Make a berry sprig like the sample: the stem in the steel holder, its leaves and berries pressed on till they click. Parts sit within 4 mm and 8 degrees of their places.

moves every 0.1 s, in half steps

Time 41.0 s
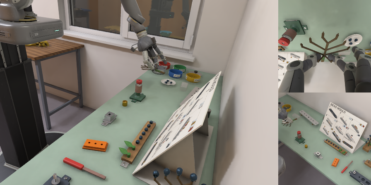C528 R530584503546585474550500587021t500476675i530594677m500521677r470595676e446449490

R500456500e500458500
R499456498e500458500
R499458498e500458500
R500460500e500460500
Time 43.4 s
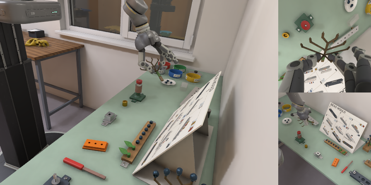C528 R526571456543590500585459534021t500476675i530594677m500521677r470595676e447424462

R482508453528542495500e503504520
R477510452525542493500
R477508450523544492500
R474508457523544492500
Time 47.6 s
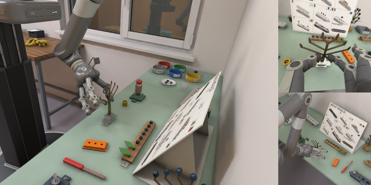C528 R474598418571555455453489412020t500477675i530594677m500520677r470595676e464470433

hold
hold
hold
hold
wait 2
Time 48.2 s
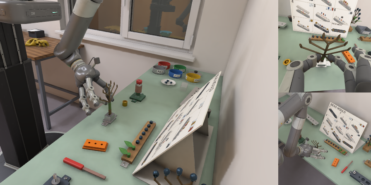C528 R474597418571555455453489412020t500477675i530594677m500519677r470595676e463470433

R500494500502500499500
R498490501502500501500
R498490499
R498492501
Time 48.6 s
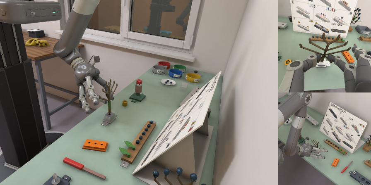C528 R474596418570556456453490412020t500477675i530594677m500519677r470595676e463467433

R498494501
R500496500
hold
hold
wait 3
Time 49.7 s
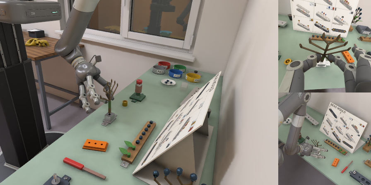C528 R475596418569558456454488412020t500477675i530594677m500519677r470595676e463465434

R502504499
R500504500
R500506500501502502500
R500508500
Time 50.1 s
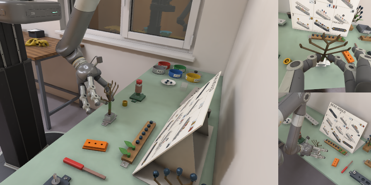C528 R475597418567559456454487412020t500477675i530594677m500519677r470595676e463464435

R500510500
R499510498
R499510498
R500510500
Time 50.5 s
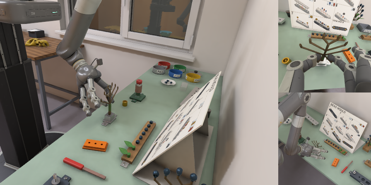C528 R475599418567560456454487412019t500477675i530594677m500519677r470595676e463467435

R500512500
R500512500
R498510501
R500510500
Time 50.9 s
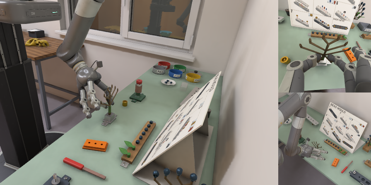C528 R475602418567560456454487412019t500477675i530594677m500519677r470595676e464469434

R500508500
R500506500
R500504500
hold
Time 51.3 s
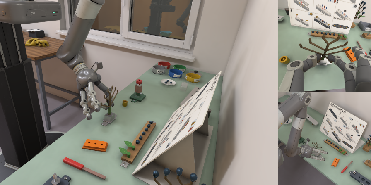C528 R475603418567560456454487412020t500476675i530594677m500520677r470595676e464471434

hold
Rt500507498m500489496
Rt500502500m500496499
Rt500499500m500501500
Rt500498500m500502500
Rt500497500m500503500
Rt500496500m500504500
Rt500485500i500515492m500515500r500514492
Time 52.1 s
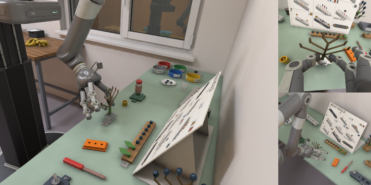C528 R475603418567560456454487412028t500473675i530595676m500524677r470595676e464471434

Rt500485501i500517491m500516501r500517491
Rt500490501i500517490m500512501r500517490
Ri500516489r500516489
R498498501i500513490m500501500r500512490
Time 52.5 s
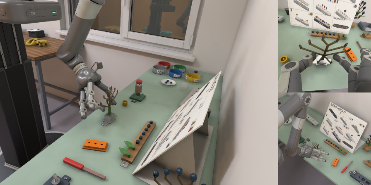C528 R475603418567560456454487412054t500461676i530617664m500538678r470617664e464471434

R491490504t500499500i500510492r500510492
R484478510i500505496
R472462520i500504496r500503497
R465454524i500502498
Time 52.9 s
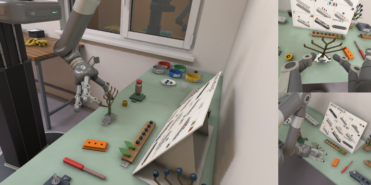C528 R470597421567560456454487412054t500460676i530624658m500537678r470623658e464468434

R475468515r500501499
Rr500503497
R502500499r500503497
Rr500504496
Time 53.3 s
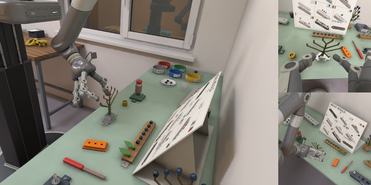C528 R468594422567560456454487412054t500460676i530625657m500537678r470620661e463465434

hold
Rm500501500r500505496
Rt500492502m500508502
Rt500475505m500525504
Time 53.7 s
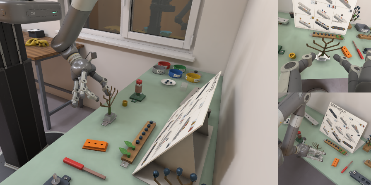C528 R468594422567560456454487412062t500457677i530625657m500542679r470624658e463465434

Rt500458503m500539503r500501499
Rt500456498m500539499
Rt500468496m500530496
Rt500483496
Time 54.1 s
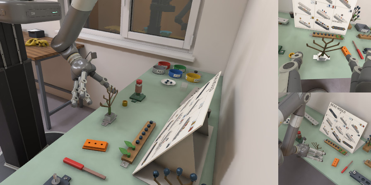C528 R468594422567560456454487412150t500412678i530625657m500586680r470624657e463465434

Rt500491497
Rt500496498
Rt500498499
Re492502477
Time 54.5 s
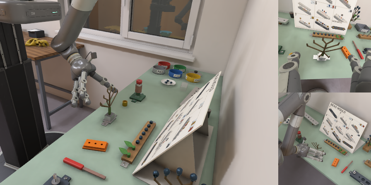C528 R468594423567560456454487412153t500408676i530625657m500590679r470624657e463465434

Re483506451
Re478506442
Re473510437
Re471510437
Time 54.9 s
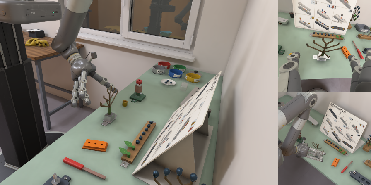C528 R468594422567560456454487412153t500407676i530625657m500590679r470624657e459467422

Re470512440
Re468514440
Re466514441
Re462520444
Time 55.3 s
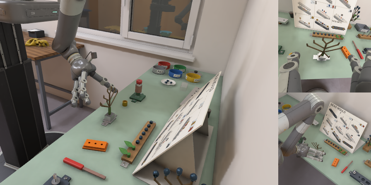C528 R468594422567560456454487412153t500407676i530625657m500590679r470624657e452469409

Re463518448
Re462518448
Re457522447
Re456524450
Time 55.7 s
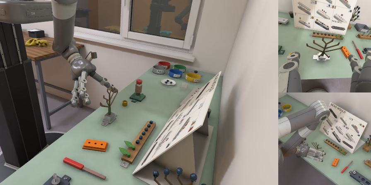C528 R468594422567560456454487412153t500407676i530625657m500590679r470624657e443474398

Re457522453
Re455524456
Re454528458
Re452530461
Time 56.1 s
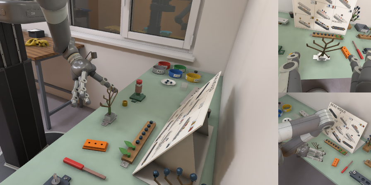C528 R468594422567560456454487412153t500407676i530625657m500590679r470624657e433479388

R498498501t500506500m500495500e458520466
R498488499t500512500m500489500e475500482
R496480493500496500500m500489499e486474493
R500472484496492499500t500510499m500490499e496452501
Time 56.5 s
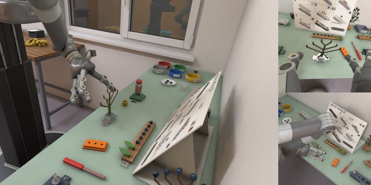C528 R468591421568559457455487412137t500418676i530625657m500578679r470624657e427480383

R504466474492484500500t500508499m500490499e498432509
R504462468484470502500t500507500m500489500e503416520
R503462466478460502500t500506500m500488500e510408529
R507462465476456502500t500507500m500488500
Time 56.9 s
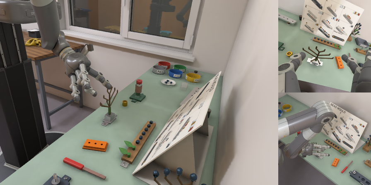C528 R469583414577555467478474406115t500426676i530625657m500565678r470624657e428462387

R510464466474456503500t500507500m500488500
R510466466474458503500t500508499m500488500
R512470466476458502500t500508499m500488500
R514472467476456502500t500509500m500488496
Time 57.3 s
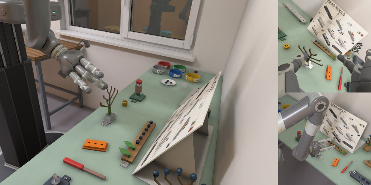C528 R472575407584551484510455411092t500435676i530625657m500550678r470624657e429446395

R515472469476456502500t500509500m500488491
R515474469476458502500t500510500m500487484e512460538
R517476469476458502500t500510500m500488486
R521478470476456502500t500510500m500489491
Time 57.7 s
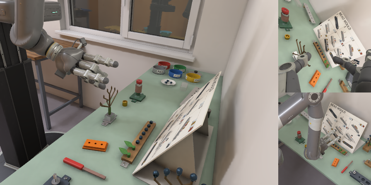C528 R475570401586551503538440430065t500446676i530625657m500533662r470624657e431438403

R521478470476456502500t500511494m500490497
R521480472476458502500t500512489m500490499
R523484471476458502500t500512485m500494500
R525486471476456502500t500513487m500495500e521498525
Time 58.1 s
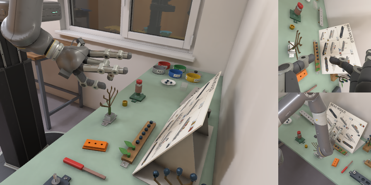C528 R480566395581555521558430459040t500461664i530625657m500524660r470624657e433434409

R528488472476456502500t500510491m500497500
R530492473476458502500t500507496m500497500
R530494473474458503500t500505499
R530498473474456503500t500505501
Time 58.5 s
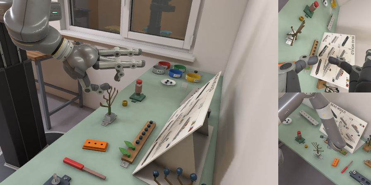C528 R486564389570562536568426495028t500470657i530625657m500521660r470624657e438435413

R531502477476456502500t500507501
R532506479476458502500
R534508479476458502500t500500499
R532512481474458503500t500501499i500498502m500496498r500498501
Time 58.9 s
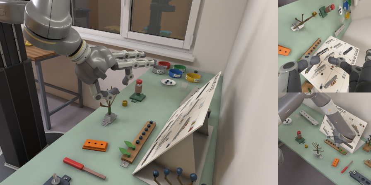C528 R493566384555570545564430531023t500475658i530625657m500520660r470624657e444441416

R531516484474458503500t500499500i500500499m500500499r500500499e535534522
R529520486476458502500t500503499i500498502m500496498r500499501
R530522488476458502500t500503500i500501499m500502501r500502499
R528524489474458503500
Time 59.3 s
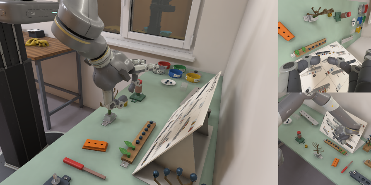C528 R499571381539580546549440563019t500476657i530624657m500519659r470625657e451449420

R527526491474456503500
R525530493474458503500i500502498
R523532494474458503500
R519532495475458500500i500504496
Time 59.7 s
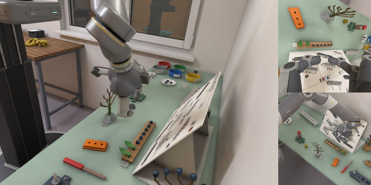C528 R504578380522589540524455586020t500477658i530622659m500520660r470625657e457457425

R520534497475458500500
R518538497474458503500
R516538500474456503500i500504496
R515540500474456503500
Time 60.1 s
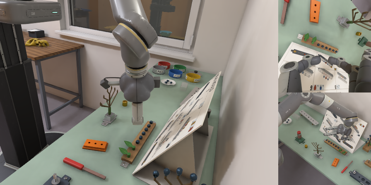C528 R508586379510596528493473596020t500477658i530622659m500520660r470625657e462465432

R511542503474458503500
R509546504473458501500
R509548504473458501500
R507550504474458503500
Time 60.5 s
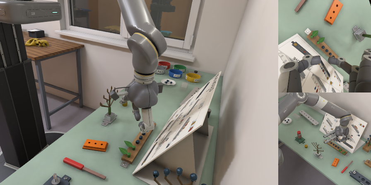C528 R510597379502599510462491592020t500477658i530622659m500520660r470625657e467473442

R506554507476462502500
R502560508484474500500
R500560506492488500500
R501546502
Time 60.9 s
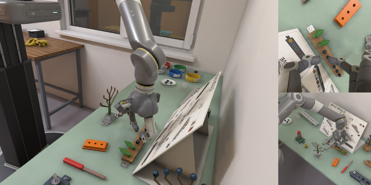C528 R510610380500600500446499584020t500477658i530622659m500520660r470625657e469482449

R501530502
R499518502
R499512502
hold
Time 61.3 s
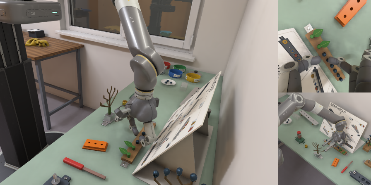C528 R510613381500600500447500585020t500477658i530622659m500520660r470625657e469486449

hold
hold
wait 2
R499508498
R498516499
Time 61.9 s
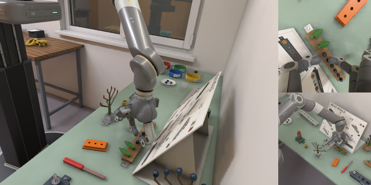C528 R510614380500600500447500585020t500477658i530622659m500520660r470625657e469486448

R498520499
R499516498
R499512498
R500510500
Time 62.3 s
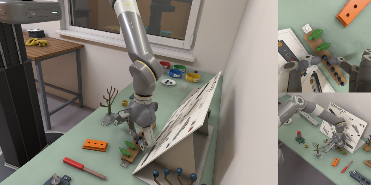C528 R510618380500600500447500585020t500477658i530622659m500520660r470625657e469489447

R500508500
R498506501
hold
R500500500
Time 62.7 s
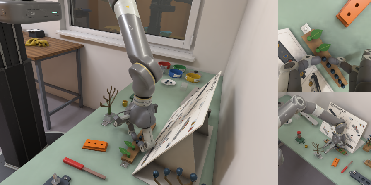C528 R510619380500600500447500585020t500477658i530622659m500520660r470625657e469490447

hold
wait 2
R499498498498500501500
hold
hold
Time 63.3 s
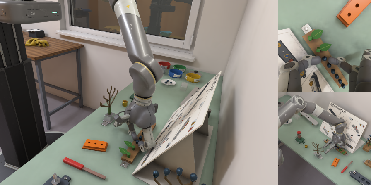C528 R510619380500600499447500585020t500477658i530622659m500520660r470625657e469490448

hold
R500502500
hold
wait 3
Rt500505500i500503497m500495500
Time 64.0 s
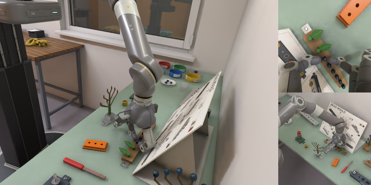C528 R510619380500600499447500585020t500477658i530622659m500520660r470625657e469490448

hold
Rm500495500
Rt500504500m500496500
Rt500499500i500503497m500498499
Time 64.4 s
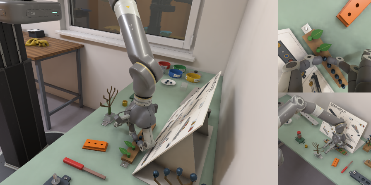C528 R510619380500600499447500585011t500482658i530621660m500516661r470625657e469490448

Rt500500499i500501499m500496498r500497502
Rt500501498i500496503m500495497r500492506
Ri500493506r500492506
R500494500t500504499i500493506m500495498r500492506
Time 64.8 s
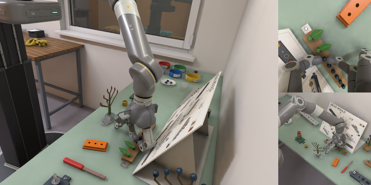C528 R510619380500600499447500585010t500481657i530614666m500515659r470617663e469490448

R500484500i500495504r500492506e502494508
R501468502i500495503r500492505
R504456507i500497502m500495498r500492505
R505438513t500503498i500498501m500494498r500492505
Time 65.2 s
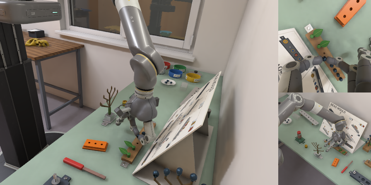C528 R510611381500600499447501585010t500482658i530609670m500515660r470608669e469486450

R504418522500498500500i500496503r500492505
R501404529498496501500i500496502r500492505
R497404534499494502500r500491504
R488408540501494502500i500501499r500493503
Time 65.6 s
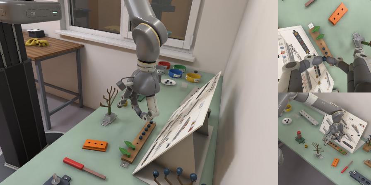C528 R510591388500600498444502583009t500482658i530601675m500514660r470597675e469470459

R482414548501496502500
R472424557501496502500
R460438566501494502500
R450456571499494502500
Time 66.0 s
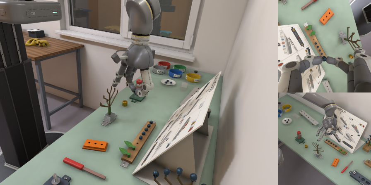C528 R503575401501600498441502581009t500482658i530603673m500514660r470595676e464453473

R443474575499496502500
R440494578501496502500e471466572
R438514578501496502500e476478564
R444528571501496502500
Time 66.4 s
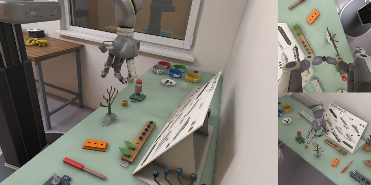C528 R489575418500600497439502579009t500482658i530603673m500514660r470595676e457445488

R455534557
R467532540501498502500
R480524526
R489518513
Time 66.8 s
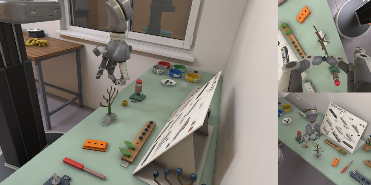C528 R483581426500600497438502578009t500482658i530603673m500514660r470595676e455444494

R495514505
R500508500
hold
R500500500
hold
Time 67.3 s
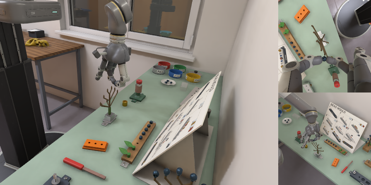C528 R483583426499600498438502578009t500482658i530603673m500514660r470595676e456445494

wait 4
R498500501
R496502499498500501500
R496504499
R498506501
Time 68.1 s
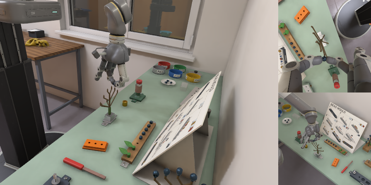C528 R482583426499600497438502578009t500482658i530603673m500514660r470595676e456446495

R500506500
R500506500
hold
R500504500
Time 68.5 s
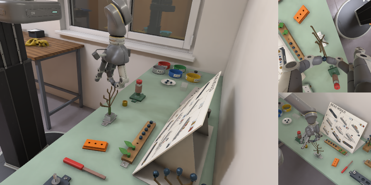C528 R482584426499600497438502578009t500482658i530603673m500514660r470595676e456446494

R501506502
R502506501
R503504503
R503506503
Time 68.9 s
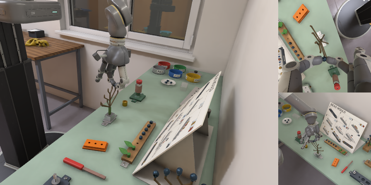C528 R482586427499600497438502578009t500482657i530603673m500514660r470595676e456447494

R502506501
R502506501
hold
hold
R500504500
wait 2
